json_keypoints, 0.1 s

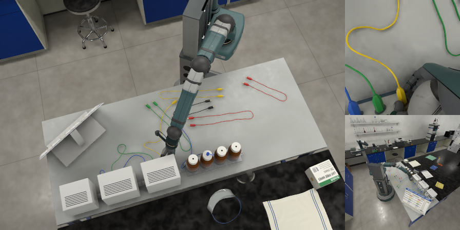R -18 -773 42, -26 -85 -46, 29 39 -88, 11, tips 19 28 106, 17 66 108, 6 43 73. Base. Camera 297 -1255 1943, -17 37 -91, 93 37 -3
{"arm": {"points": [12.8, -670.8, 96.8, -22.6, -778.8, 55.3, -13.5, -766.8, 28.0], "thumb": [19.2, 28.3, 106.3], "index": [17.4, 65.6, 107.9], "middle": [6.3, 43.3, 72.7]}, "base": [0.0, 0.0, 0.000]}

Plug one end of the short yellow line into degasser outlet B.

{"arm": {"points": [12.6, -672.4, 98.5, -22.9, -781.1, 58.1, -13.1, -767.8, 28.2], "thumb": [13.9, 25.0, 105.7], "index": [17.4, 64.6, 107.9], "middle": [6.3, 43.5, 73.4]}}
